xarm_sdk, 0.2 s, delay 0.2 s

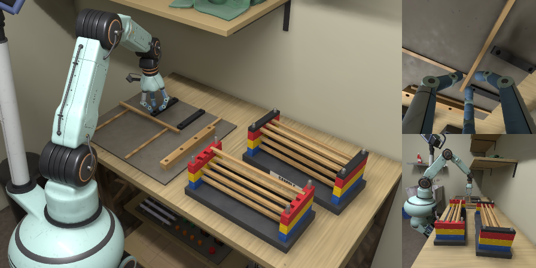R 449 193 108, -1 -1 -100, 100 -4 -1, 28, tips 0 -22 146, 19 10 146, -19 11 146. Base. Camera -426 -884 1033, 57 55 -61, 67 -74 -4
arm.set_servo_cartesian([449.2, 193.0, 108.4, -179.3, 0.8, 87.7])
arm.set_gripper_position(166)
arm.move_thumb(0.0, -21.7, 146.4)
arm.move_index(18.9, 10.5, 146.2)
arm.move_middle(-19.3, 11.2, 146.3)
base.move(0.0, 0.0, 0.0)

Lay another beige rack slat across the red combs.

arm.set_servo_cartesian([465.9, 258.7, 80.1, -180.0, 0.0, 91.9])
arm.set_gripper_position(167)
arm.move_thumb(0.0, -22.3, 146.4)
arm.move_index(18.2, 10.5, 146.2)
arm.move_middle(-18.6, 10.7, 146.3)
base.move(-0.1, 0.0, 0.0)
